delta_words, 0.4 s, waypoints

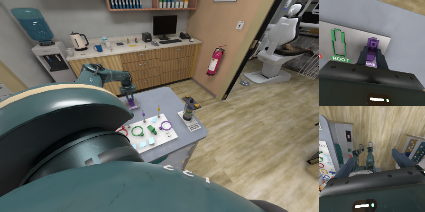R 388 186 -23, 0 100 0, 69 0 -72, 110. L -231 553 649, 0 100 1, 92 0 40, 25. Base. Head 46 44. Camera 594, 0 69 72, 100 0 0

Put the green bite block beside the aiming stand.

R right 0 L up 5 tipaway 0 open 7 B500500500
